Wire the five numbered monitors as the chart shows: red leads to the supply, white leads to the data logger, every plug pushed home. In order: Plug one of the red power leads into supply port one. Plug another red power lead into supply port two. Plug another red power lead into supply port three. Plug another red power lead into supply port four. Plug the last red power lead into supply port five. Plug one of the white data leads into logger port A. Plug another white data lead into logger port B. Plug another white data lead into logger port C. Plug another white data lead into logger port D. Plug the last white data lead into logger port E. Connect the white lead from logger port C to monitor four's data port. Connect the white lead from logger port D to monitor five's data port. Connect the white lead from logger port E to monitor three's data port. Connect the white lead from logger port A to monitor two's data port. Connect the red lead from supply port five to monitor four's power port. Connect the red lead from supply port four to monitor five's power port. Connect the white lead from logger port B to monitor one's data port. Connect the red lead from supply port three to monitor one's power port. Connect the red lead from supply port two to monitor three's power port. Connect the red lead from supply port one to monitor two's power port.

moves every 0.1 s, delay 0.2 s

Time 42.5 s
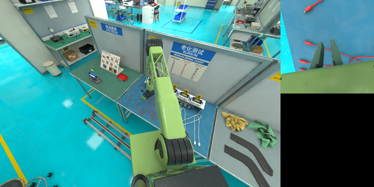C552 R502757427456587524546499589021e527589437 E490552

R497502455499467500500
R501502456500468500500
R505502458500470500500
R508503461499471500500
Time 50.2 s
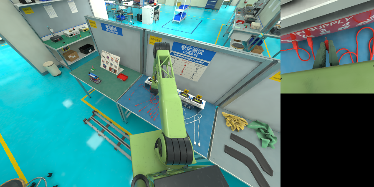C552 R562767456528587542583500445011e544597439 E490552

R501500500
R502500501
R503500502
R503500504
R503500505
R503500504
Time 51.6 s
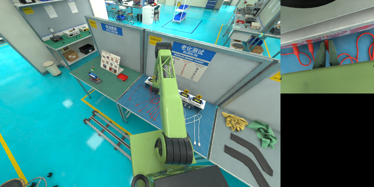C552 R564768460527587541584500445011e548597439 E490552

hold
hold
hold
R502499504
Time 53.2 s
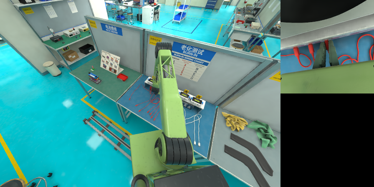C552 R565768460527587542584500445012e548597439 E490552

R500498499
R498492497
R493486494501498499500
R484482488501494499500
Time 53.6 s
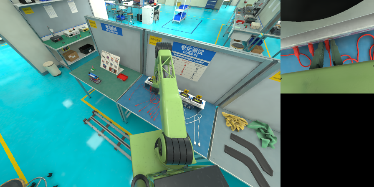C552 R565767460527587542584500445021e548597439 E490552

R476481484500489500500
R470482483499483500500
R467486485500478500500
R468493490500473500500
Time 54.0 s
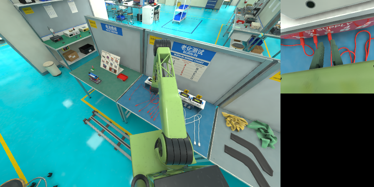C552 R558760456524586545588500453021e543590438 E490552

R471498494500470501500
R473500494500469501500
R473501491500469500500
R474502487500469500500
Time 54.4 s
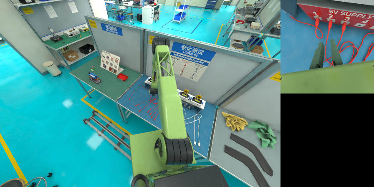C552 R544756451505586550600500491021e541587437 E490552

R475502483499469501500
R477502480499469501500
R479502476500469501500
R481502472500469501500
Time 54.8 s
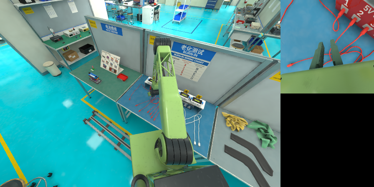C552 R532756445482587547593499537021e544588437 E490552

R483502469500469501500
R486502467499468500500
R489503465499468500500
R493502463500469501500
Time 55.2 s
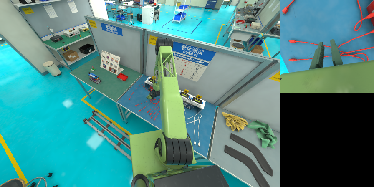C552 R523757433462586533565499576021e548589437 E490552

R497502461500469501500
R501502460499469500500
R504502459499469500500
R508502459499469500500
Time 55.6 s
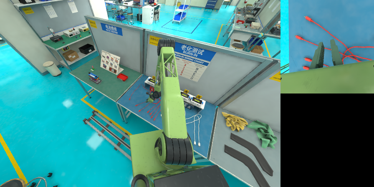C552 R519757417451586512523499597021e552591438 E490552

R512502461499469500500
R515502464500470500500
R517503467500473500500
R518505471499475499500
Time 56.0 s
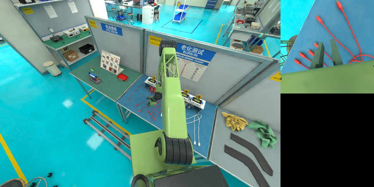C552 R522758399451586488476500597021e556592438 E490552

R517506475499477499500
R515508481500480500500
R512508486500484500500
R508505491499490499500
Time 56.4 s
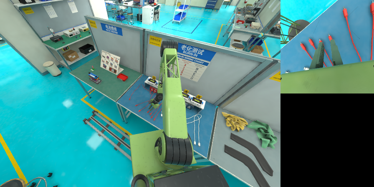C552 R530759386459586471441500581021e559594438 E490552

R504503496499495499500
R502502498500497500500
hold
hold
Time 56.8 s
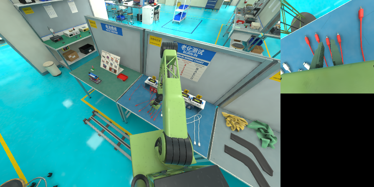C552 R533762381465586464428500570021e559597439 E490552

hold
hold
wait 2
R499504499
R497509497
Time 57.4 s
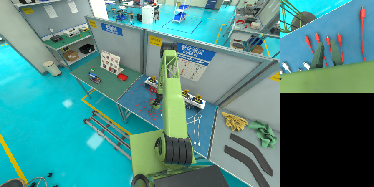C552 R533762381465586464428500569021e559597439 E490552

R496513496500499499500
R496514496
R497513498
R499512499
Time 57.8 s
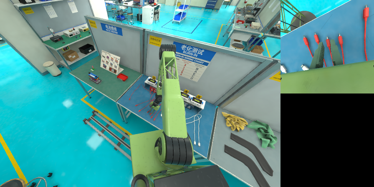C552 R532766380466587463427500568021e557601440 E490552

R500510499
R500508500
R500506500
R500505500
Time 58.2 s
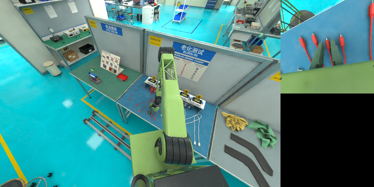C552 R532771379466587463427501568021e556607441 E490552

R500503500
R500502500
hold
hold
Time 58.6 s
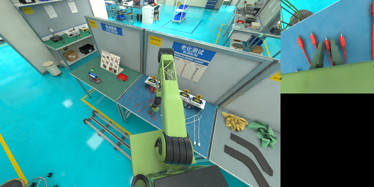C552 R531773379466587463427500568021e556609441 E490552

R501500500500500500479
hold
hold
hold
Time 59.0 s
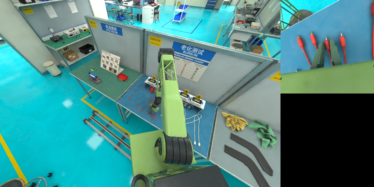C552 R532773379466587463427500568013e556610441 E490552

hold
hold
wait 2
R499494500
R499486501500501500500
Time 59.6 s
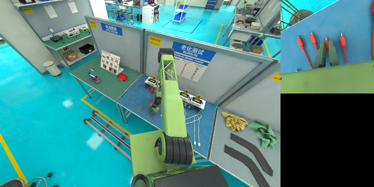C552 R532773379466587463427500568011e556610441 E490552

R496479505500505500500
R492474509500511500500
R487471515500518500500
R484471523500524500500
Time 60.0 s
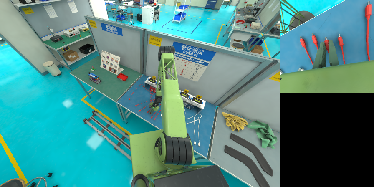C552 R531768380465587465429500571011e556604440 E490552

R485479529500528501500
R487489534500530501500
R490496538501531501500
R493500539501531500500
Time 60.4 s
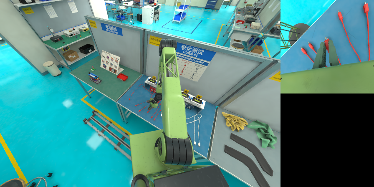C552 R525756390456587478458501591011e555591438 E490552

R497501540500531500500
R501501540501531500500
R505501539501531500500
R509502538501531500500
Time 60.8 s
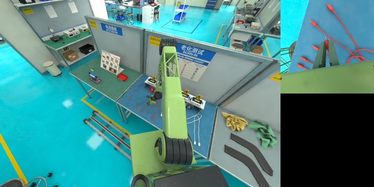C552 R521755407450587501504501600011e555589437 E490552

R513502536500531500500
R516502535500531500500
R520502533501531499500
R523502530501531499500
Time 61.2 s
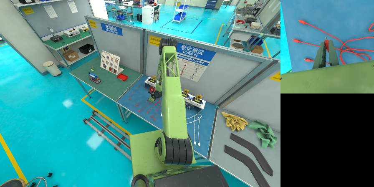C552 R525756424456587524549501587011e555589437 E490552

R525502527500531499500
R527503524500531499500
R529504520500531499500
R531505517500531500500
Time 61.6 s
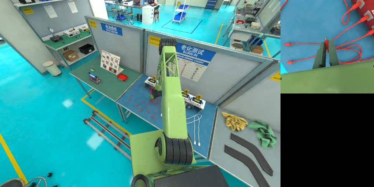C552 R535756437472587541584501555011e554588437 E490552

R532505513501531500500
R532506509500531499500
R532507505500530499500
R531508503500530499500
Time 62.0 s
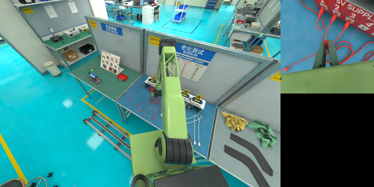C552 R548758445493587550599501511011e554590437 E490552

R530511501499528499500
R528514501499525499500
R526516502500520499500
R522516504500515499500
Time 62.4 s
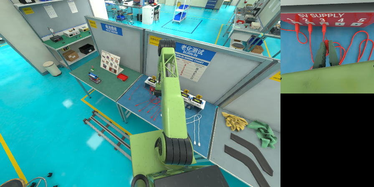C552 R562761447516587547594501466011e553592438 E490552

R514511505500509500500
R507504505
R504501504
hold
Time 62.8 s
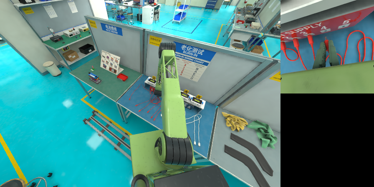C552 R571767448527587542584501445011e555598439 E490552

hold
R500500500
hold
hold
